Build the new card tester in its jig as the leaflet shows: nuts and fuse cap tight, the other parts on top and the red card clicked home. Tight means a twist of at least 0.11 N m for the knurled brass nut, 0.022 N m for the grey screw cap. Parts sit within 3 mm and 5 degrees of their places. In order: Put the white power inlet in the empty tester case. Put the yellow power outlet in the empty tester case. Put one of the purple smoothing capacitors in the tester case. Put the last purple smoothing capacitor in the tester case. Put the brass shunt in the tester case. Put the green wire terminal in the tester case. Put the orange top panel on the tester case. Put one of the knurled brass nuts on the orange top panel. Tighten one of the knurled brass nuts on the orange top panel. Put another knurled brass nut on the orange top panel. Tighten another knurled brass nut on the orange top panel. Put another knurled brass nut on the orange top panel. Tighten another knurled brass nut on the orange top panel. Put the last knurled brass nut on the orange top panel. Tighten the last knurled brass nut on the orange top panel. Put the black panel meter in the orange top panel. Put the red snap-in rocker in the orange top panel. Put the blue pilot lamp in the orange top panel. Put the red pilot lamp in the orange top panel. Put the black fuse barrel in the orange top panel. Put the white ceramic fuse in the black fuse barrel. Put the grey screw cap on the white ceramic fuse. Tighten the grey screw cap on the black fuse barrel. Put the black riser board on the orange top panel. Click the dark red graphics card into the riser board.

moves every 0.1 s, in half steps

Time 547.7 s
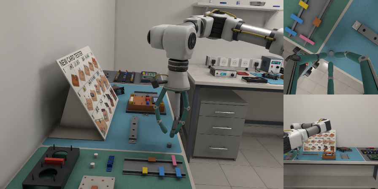C518 R529583421500600500495500600023t500482699i516509700m484509700e574499496

R500524500
R500538500
R500540500
R503540499
R503534499
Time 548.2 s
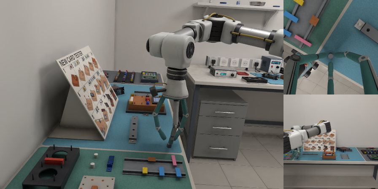C518 R528591421500600500495500600023t500482699i516509700m484509700e573503496

R504528497
R501518498
R501508498
R501502498
hold
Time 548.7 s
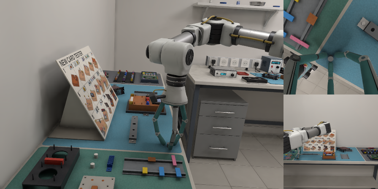C518 R528595421500600500495500600023t500482699i516509700m484509700e573505496

hold
hold
Rt500505500i496497500m505497500
hold
Ri495497500m505497500
Ri497498499m503498499
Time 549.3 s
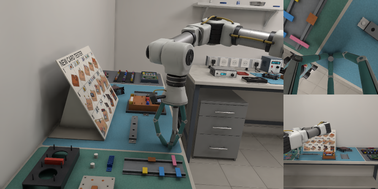C518 R528595421500600500495500600014t500486699i512507700m488506700e573505496

Rt500506498i492496497m508496497
Rt500507497i491495496m509495496
R502496496t500507498i492496497
R502492496
R502484496i492495497
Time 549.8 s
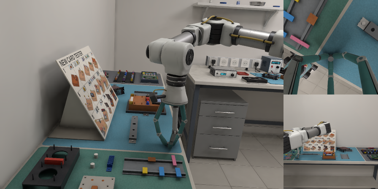C518 R528594421500600500495500600011t500488699i511506699m490506699e573505496

R501478498
R503476499
R503478499
R501484498
hold
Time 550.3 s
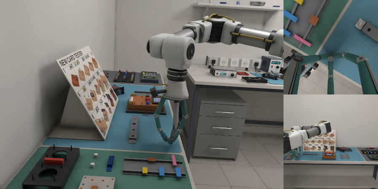C518 R528591421500600500495500600011t500488699i511506699m490506699e573503496

hold
hold
R502486505500496500500
R499476515500492500500
R495472540500486500500
R490478562502480501500
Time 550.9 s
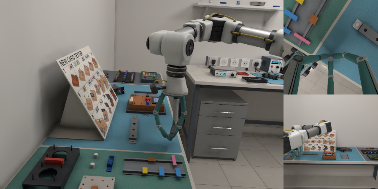C518 R528588424500600500491500600011t500488699i511506699m490506699e575502498

R484482591502472501500e547498549
R480484611502464501500e558498557
R480484625503458499500
R479484631503456499500
R479484631503456499500
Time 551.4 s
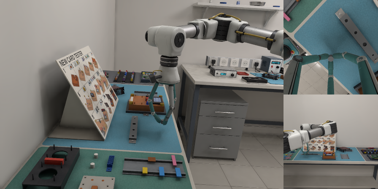C518 R524585447500600501466499594011t500488699i511506699m490506699e586502509

R476482632503458499500
R479482631503458499500
R479482631502456501500e545502530
R479482631502456501500
R478482633502456501500
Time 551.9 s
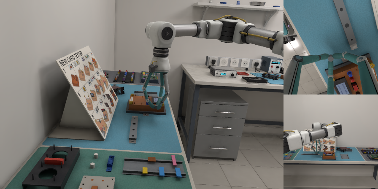C518 R519582473500600501441499581011t500488699i511506699m490506699e598503517

R478484633503456499500
R476484632503456499500
R478482628503456499500
R480482625503458499500
R483486611504462500500
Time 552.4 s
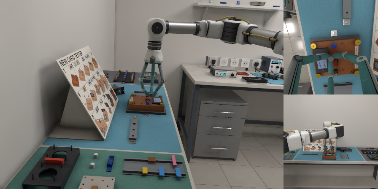C518 R514579502500600501418499558011t500488699i511506699m490506699e602504520

R484492591504470500500
R488504562502478501500
R494516537502486501500
R498516517
R502510505
